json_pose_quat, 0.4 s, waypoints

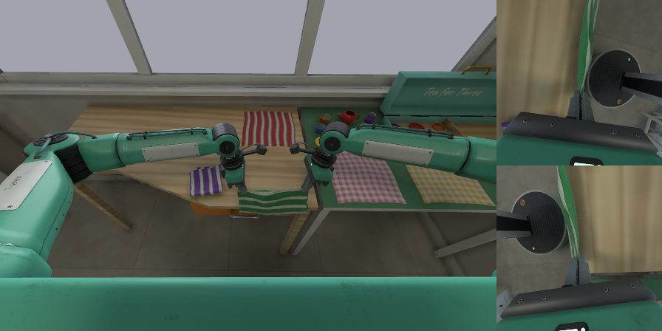R 484 -195 816, -17 20 -97, 99 3 -16, 3. L 477 15 818, -17 -22 -96, -99 2 17, 2. Base. Head 0 52. Camera 131 -1 1395, 61 0 -79, 0 -100 0
{"right": {"position": [0.484, -0.195, 0.816], "rotation": [0.130, -0.697, -0.705, -0.012], "gripper": 0.003}, "left": {"position": [0.477, 0.015, 0.818], "rotation": [0.138, 0.699, -0.701, 0.018], "gripper": 0.002}, "base": [0.000, 0.000, 0.000], "head": [-0.002, 0.907]}

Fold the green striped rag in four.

{"right": {"position": [0.504, -0.196, 0.804], "rotation": [0.172, -0.698, -0.694, 0.029], "gripper": 0.004}, "left": {"position": [0.498, 0.016, 0.804], "rotation": [0.181, 0.699, -0.692, -0.026], "gripper": 0.000}}
